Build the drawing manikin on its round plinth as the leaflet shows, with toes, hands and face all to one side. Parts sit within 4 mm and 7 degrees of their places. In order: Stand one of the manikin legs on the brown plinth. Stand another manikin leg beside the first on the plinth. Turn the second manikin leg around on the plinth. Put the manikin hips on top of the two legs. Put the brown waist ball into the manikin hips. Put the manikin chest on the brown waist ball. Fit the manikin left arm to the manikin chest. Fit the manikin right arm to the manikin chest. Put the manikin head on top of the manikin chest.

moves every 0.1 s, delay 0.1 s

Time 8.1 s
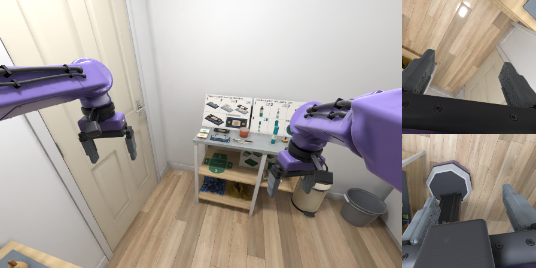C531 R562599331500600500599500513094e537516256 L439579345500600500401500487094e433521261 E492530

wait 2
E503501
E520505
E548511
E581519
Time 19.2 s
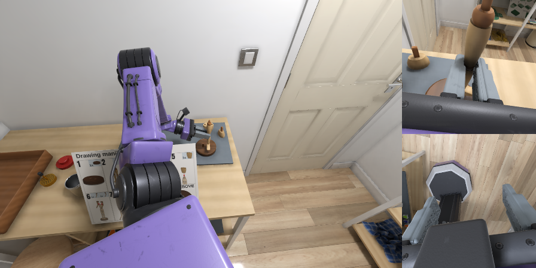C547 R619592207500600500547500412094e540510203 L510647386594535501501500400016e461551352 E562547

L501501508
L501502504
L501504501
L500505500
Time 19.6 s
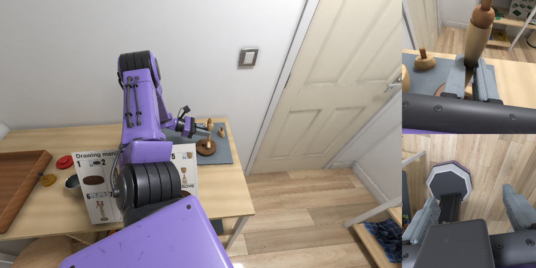C547 R619592207500600500547500412094e540510203 L511648390594535501501500400016e461553353 E562547

L500506500
L500507500
L500508500
L500509500
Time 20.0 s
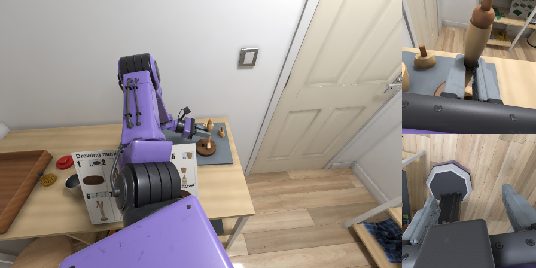C547 R619592207500600500547500412094e540510203 L511650390594535501501500400016e460555353 E562547

L499508500
L499506499
hold
hold
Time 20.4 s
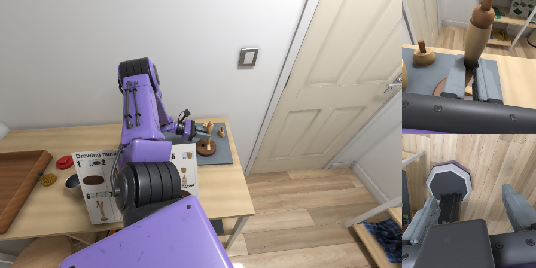C547 R619592207500600500547500412094e540510203 L510653390594535501501500400016e459558354 E562547

L500501500500500501520
hold
L500500500500500500500
hold
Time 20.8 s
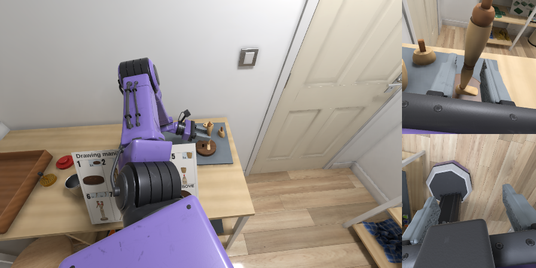C547 R619592207500600500547500412094e540510203 L510653390594535501501500400036e459558354 E562547

hold
L496498500
L490495500
L479491500
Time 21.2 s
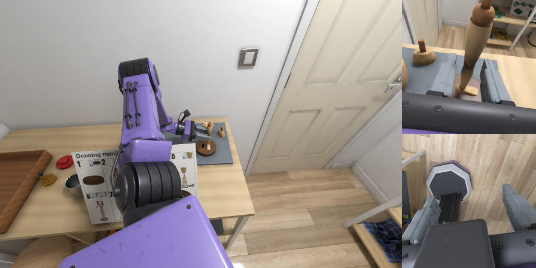C547 R619592207500600500547500412094e540510203 L510653390594535501501500400036e459558354 E562547

L470488499501500501500
L462488498507503505500
L458489496514507509500
L458494494520514514500e516482497
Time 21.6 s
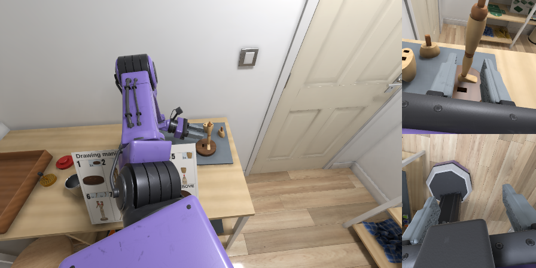C547 R619592207500600500547500412094e540510203 L500649390593537501500503400036e459554352 E562547

L460498493523519518500
L463503492522524520500
L465505491520526520503
L466507491517528519500
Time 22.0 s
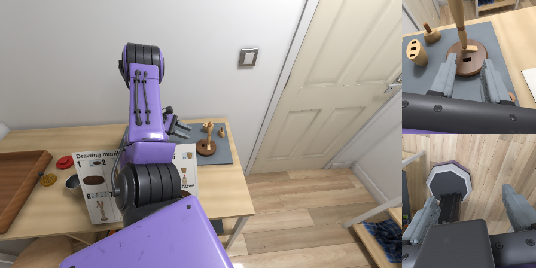C547 R619593207500600500547500412094e540510203 L484648388583556495476528407036e465548351 E562547

L466508492515529519500
L466510492513530519500e529503502
L466512492510531519500
L466515493506531518500
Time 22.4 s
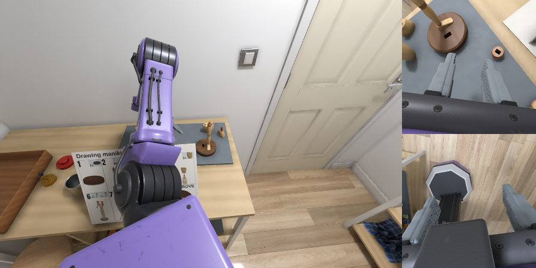C547 R619593207500600500547500412094e540510203 L471651384562577482437534430039e475547352 E562547

L464517494501532517503
L461521495496531515500
L460525495491529514500e506537511
L461527496487526513500e499543511
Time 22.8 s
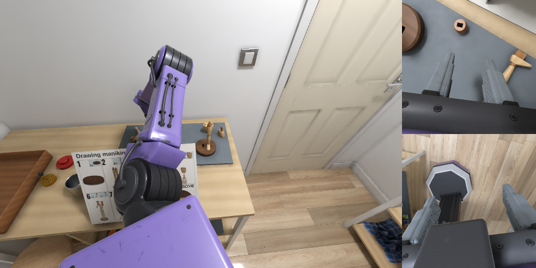C547 R619593207500600500547500412094e540510204 L458657382533588465409520463042e481553354 E562547

L463526497485523511500e492547510
L471521498487517508500
L480514498491510506500
L490507498496505503500
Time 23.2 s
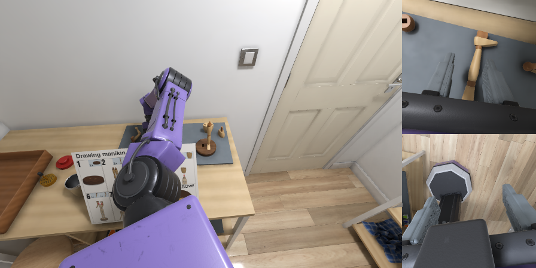C547 R619592207500600500547500412094e540510203 L444666381507582444400503491042e479569357 E562547

hold
hold
L500500500
hold
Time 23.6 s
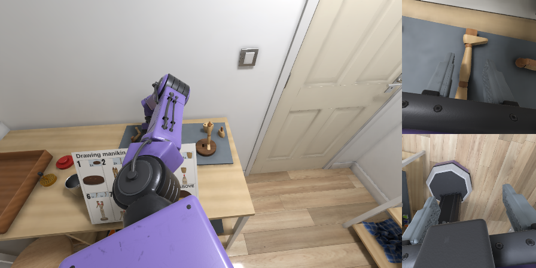C547 R619592207500600500547500412094e540510203 L442668381503580441400500495042e478573358 E562547

hold
L500502499
L501504496
L501509493
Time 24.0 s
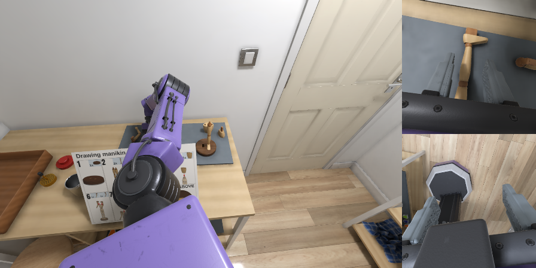C547 R619592207500600500547500412094e540510203 L442668380503581441400500495042e478573358 E562547

L501513491
L501515490
L501515490500501501500
L501511492
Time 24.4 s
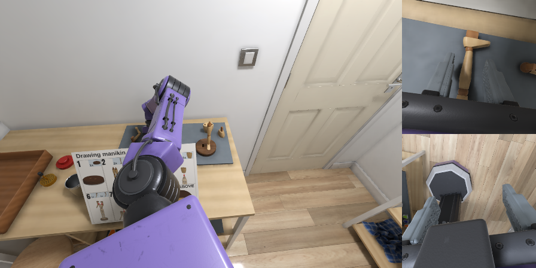C547 R619592207500600500547500412094e540510203 L442673377503581441400500495042e478574358 E562547

L501507495
L500504497
hold
hold
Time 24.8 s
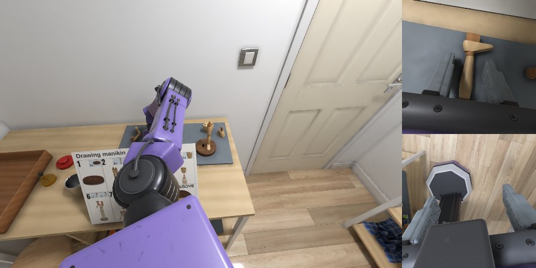C547 R619592207500600500547500412094e540510203 L442676375501581441400499496042e479576358 E562547

L500499500500500500460
L500499500500500500460
L500499500500500500472
L500500500
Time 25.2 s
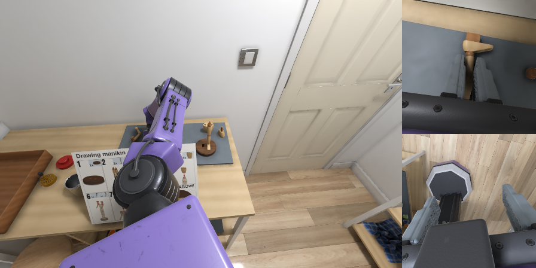C547 R619592207500600500547500412094e540510203 L442676375501581441400499496015e479575358 E562547

hold
hold
L500495500
L501490500501500499500
L507485502506504493500
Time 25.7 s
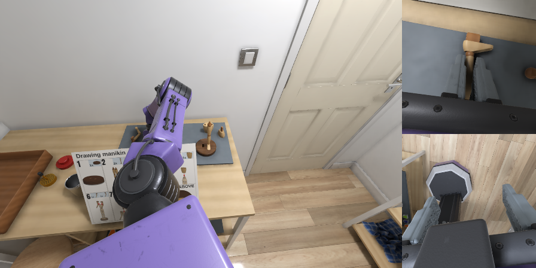C547 R619592207500600500547500412094e540510203 L442675375501581441400499496015e479575358 E562547

L513481505511510487500
L523479508516515480500
L530480510519519477500e508460492
L536482512521521475500e504461490
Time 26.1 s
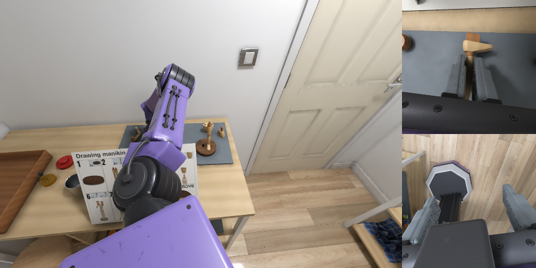C547 R619592207500600500547500412094e540510203 L448668377510588453402517511015e482565357 E562547

L538483513522522475500e499465490
L540484512522522475500e491468490
L540486512522523475500e488472490
L541488511523524476500
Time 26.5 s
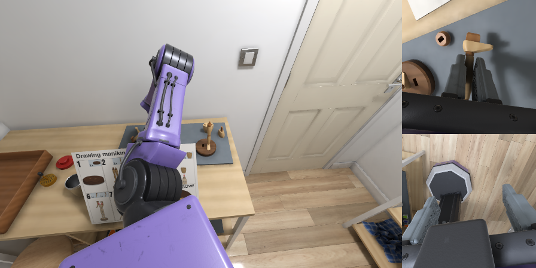C547 R619592207500600500547500412094e540510203 L463662382529592474420539546015e482551353 E562547

L541490510524524477500
L542492509525524478500
L542494509526524478500
L542497508526524479500
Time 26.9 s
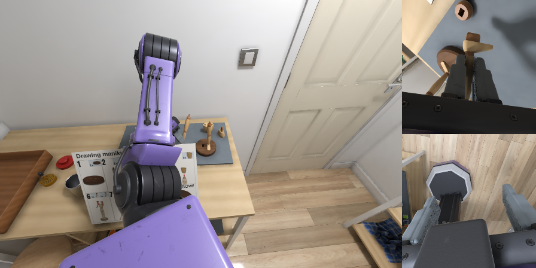C547 R619592207500600500547500412094e540510203 L479659386550586489452538579015e475543350 E562547

L542499508527523479500e475507501
L542500507527521480500
L540500506525519481500e481516505
L531500505520515485500e490515506
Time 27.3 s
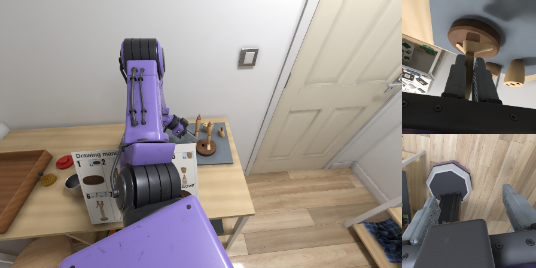C547 R619592207500600500547500412094e540510203 L495658389570571499486515598015e466545350 E562547

L520500503513510490500e496512505
L510500502507505495500
hold
hold
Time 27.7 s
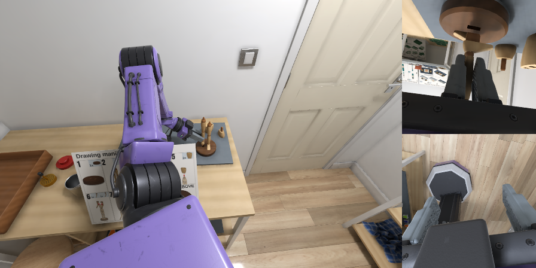C547 R619593207500600500547500412094e540510203 L502659390578562501499500600015e463549352 E562547

hold
L500501499500499499500
L501503499
L501505499500499499500
L501505499
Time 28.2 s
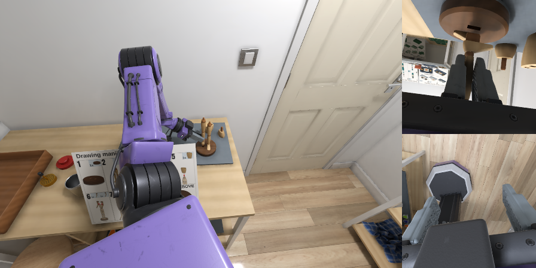C547 R619592207500600500547500412094e540510203 L502659390579561501498500600015e462550352 E562547

L500506499
L500506500
L500507500
L500508500
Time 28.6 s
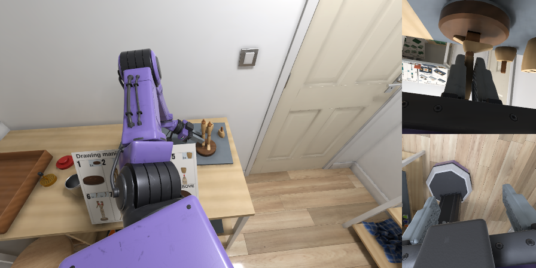C547 R619592207500600500547500412094e540510203 L502661390579561501498500600015e461552352 E562547

L499509500
L499508500
L500505500
hold
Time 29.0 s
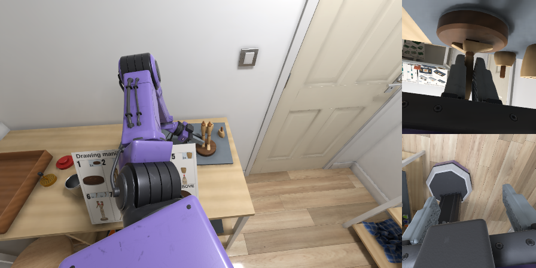C547 R619592207500600500547500412094e540510203 L502664390579561501498500600015e460555353 E562547

hold
L500500500500500500521
hold
hold
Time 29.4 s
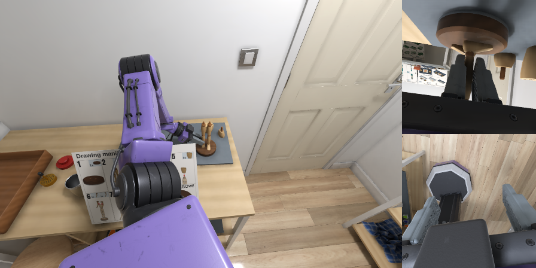C547 R619592207500600500547500412094e540510203 L502665390579561502498500600026e460555353 E562547

hold
L499499499
L496497499
L492493499
L484486500
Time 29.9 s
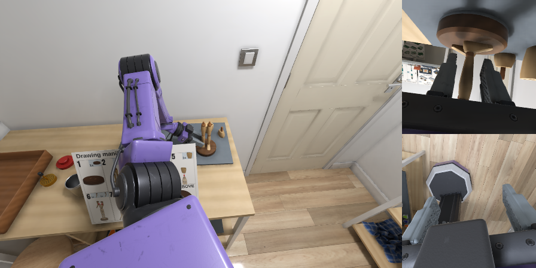C547 R619592207500600500547500412094e540510203 L502665390579561502498500600036e460555353 E562547

L475480499500500501500
L470472499500499505500
L470467499500499511503
L478462499500499519500
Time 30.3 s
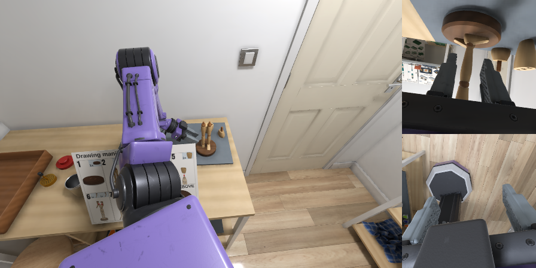C547 R619592207500600500547500412094e540510203 L494658390578563502498500600036e461549351 E562547

L487458499500499526500e556450473
L497457500500499530500e570454466
L505458499499499531505e577465460
L512461499499500531500e578478457
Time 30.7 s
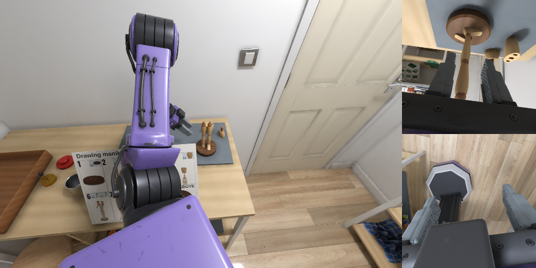C547 R619592207500600500547500412094e540510203 L487643390556583504496498600039e479531341 E562547

L518465500498500531500e578492456
L526473501498501529500e573506460
L533483501498502526500
L530494500498503520500
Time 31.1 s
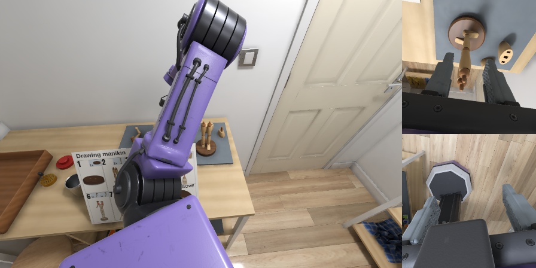C547 R619592207500600500547500412094e540510204 L493629390520598503496498600044e508526325 E562547

L523500500498502513500
L511502500
hold
hold
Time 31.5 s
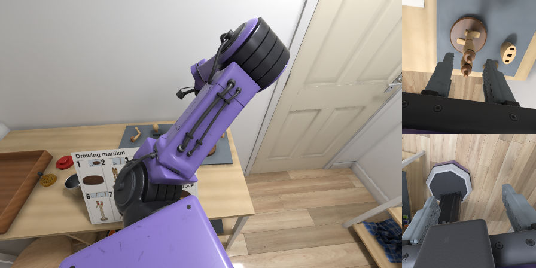C547 R619592207500600500547500412094e540510203 L502627390500600500499500600044e520531319 E562547

L500500500
hold
hold
hold
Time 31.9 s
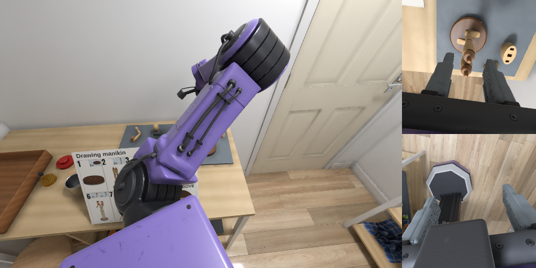C547 R619592207500600500547500412094e540510203 L503627390500600500499500600044e521531319 E562547

L499503500
L499506500
L500512500
L501517500
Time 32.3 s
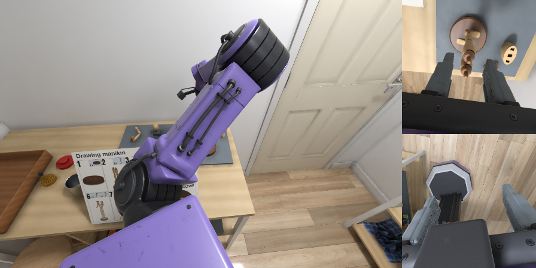C547 R619592207500600500547500412094e540510203 L502628390500600500499500600044e521531319 E562547

L501521500
L501522500500501500500e505511508
L501521500
L501520500
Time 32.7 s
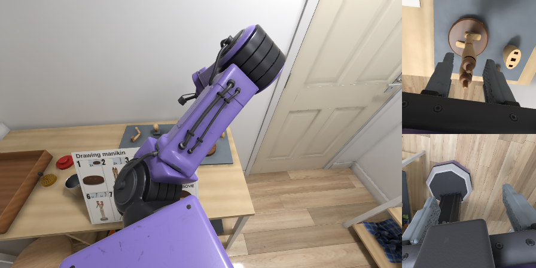C547 R619592207500600500547500412094e540510203 L503636390500600500499500600044e521534322 E562547

L501515500
L500510500
L500505500
hold
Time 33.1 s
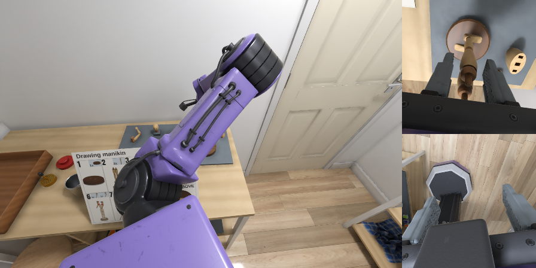C547 R619593207500600500547500412094e540510203 L503642390500600500500500600044e522538325 E562547

hold
L500500499500500500460
L500500499500500500460
L500500500500500500463
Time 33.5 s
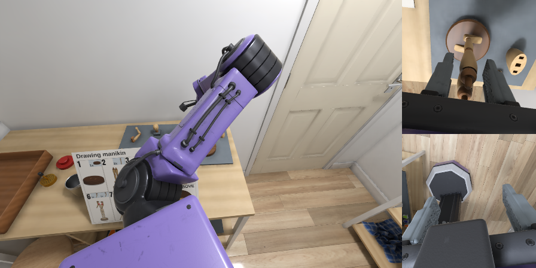C547 R619593207500600500547500412094e540510203 L503643390500600500500500600036e522538325 E562547

hold
hold
hold
L500495500
L500490500
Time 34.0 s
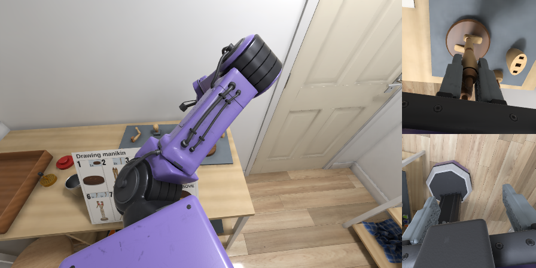C547 R619593207500600500547500412094e540510203 L503643390500600500500500600022e522538325 E562547

L499481500500498501500
L498475500500494501500
L494474503500481503500e504497491
L490478506499467504500e505504497
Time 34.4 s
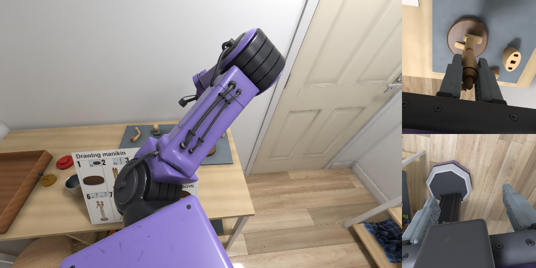C547 R619593207500600500547500412094e540510203 L503635390499600500494500600022e522535323 E562547

L488484509498457505500e505508502
L489489510499454504500e502508507
L490492510500454503500e501508508
L492494509501454502500e500508508
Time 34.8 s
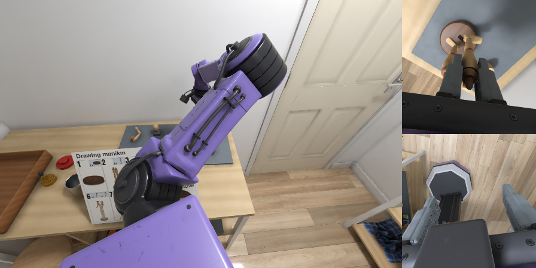C547 R619593207500600500547500412094e540510203 L498629393495600497443500582022e523537323 E562547

L494495509501454502500e499508508
L496497508502454502500e500508507
L498499509503454502500e500507507
L500501509503454501500e501508506
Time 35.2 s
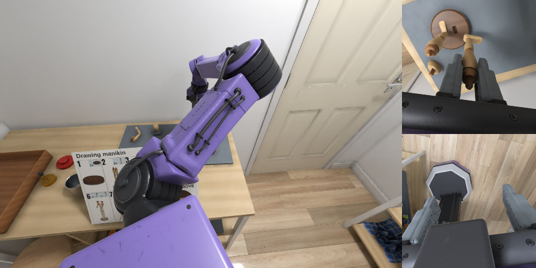C547 R619592207500600500547500412094e540510203 L496628397494600495406496535022e523540326 E562547

L502503508503454501500
L503504507503453501500
L504505507503453501500
L505506507503454500500e503509504
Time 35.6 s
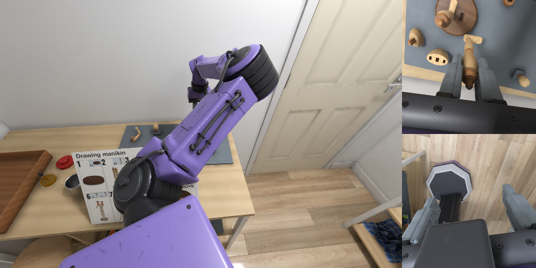C547 R619592207500600500547500412094e540510203 L497629400495600496403495475022e523543327 E562547

L506507507504454500500e504510503
L507508507504454500500e504509502
L507508506503454500500e503508502
L507508505502454499500e502507503
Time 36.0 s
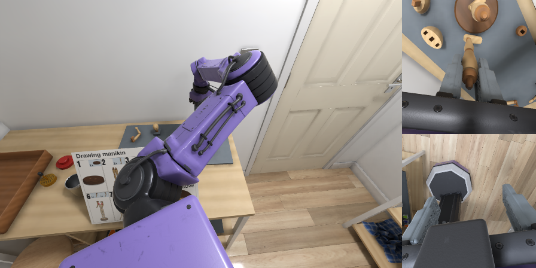C547 R619592207500600500547500412094e540510203 L499632403497600498435497424022e524546329 E562547

L507508505502455498500e502508503
L506507505502458498500
L504505503502468499500
L503503502501478499500
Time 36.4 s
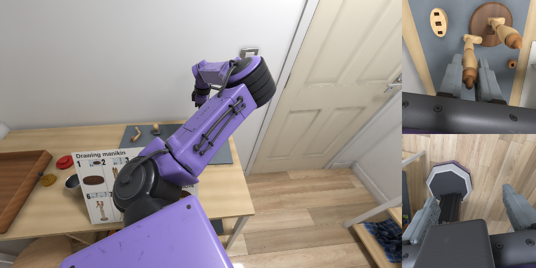C547 R619592207500600500547500412094e540510203 L502635405500600499486499401022e525549330 E562547

L502502500501489500500
hold
L500500500500499500500
hold
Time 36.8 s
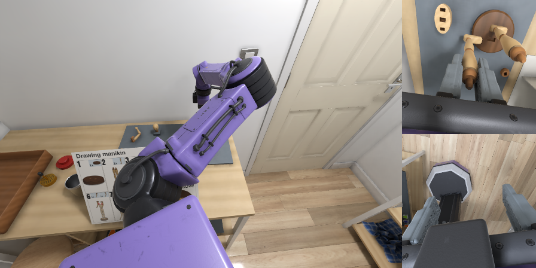C547 R619592207500600500547500412094e540510203 L502635405500600501500501400022e525549330 E562547

hold
L500500498
L500501495
L500501490
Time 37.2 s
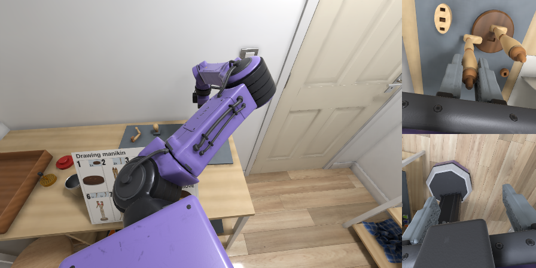C547 R619592207500600500547500412094e540510203 L502636404500600500501500400022e525549330 E562547

L500501487
L500501484
L500501482
L500501481499500500500e508497487
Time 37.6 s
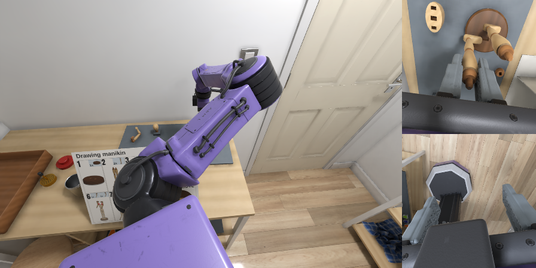C547 R619592207500600500547500412094e540510203 L502636400500600501501501400022e527548327 E562547

L500501481
L500501482
L500501484
L500501488
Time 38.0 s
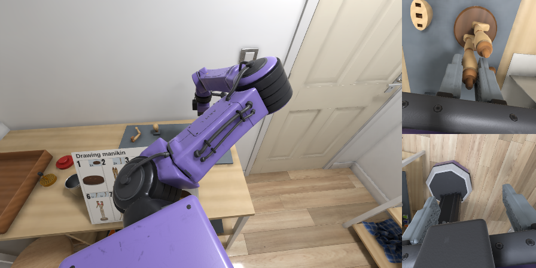C547 R619592207500600500547500412094e540510203 L502637393500600500501500400022e529546322 E562547

L500501492
L500502496
L500504498
L500506499
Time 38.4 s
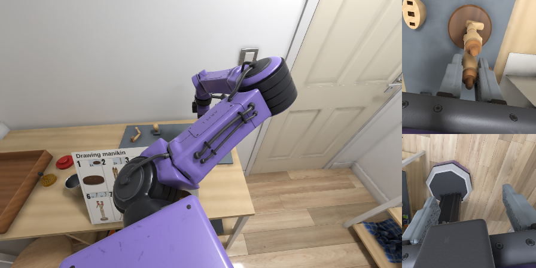C547 R619592207500600500547500412094e540510203 L502637390500600500501500400022e530545320 E562547

L500507500
L500507500
L500508500
L500508500
